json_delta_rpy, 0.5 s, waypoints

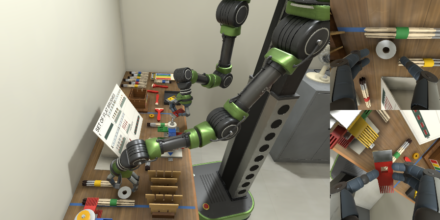R 369 -90 160, 28 -15 -95, 57 -77 29, 25, tips 0 -21 128, 12 21 131, -12 21 130. L 686 250 60, -1 0 -100, 95 -30 -1, 69, tips 0 43 145, 12 -43 147, -12 -42 147. Base. Camera 640 737 808, -19 -79 -59, -98 21 4

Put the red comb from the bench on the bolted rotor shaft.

{"right": {"position": {"x": 38.7, "y": 68.6, "z": 87.0}, "rotation": {"roll": 7.0, "pitch": 11.6, "yaw": -35.3}, "grip": 0.08, "thumb": {"thumb_x": 0.0, "thumb_y": 12.3, "thumb_z": -6.5}, "index": {"index_x": 0.0, "index_y": -11.0, "index_z": -5.0}, "middle": {"middle_x": 0.0, "middle_y": -9.4, "middle_z": -4.1}}, "left": {"position": {"x": 2.8, "y": 3.7, "z": -8.1}, "rotation": {"roll": 0.3, "pitch": -0.6, "yaw": 1.4}, "thumb": {"thumb_x": 0.0, "thumb_y": 0.2, "thumb_z": 0.0}, "index": {"index_x": 0.0, "index_y": -0.3, "index_z": 0.0}, "middle": {"middle_x": 0.0, "middle_y": -0.3, "middle_z": 0.0}}, "base": {"forward": 0.0, "left": -0.1, "turn_left": 0.0}}
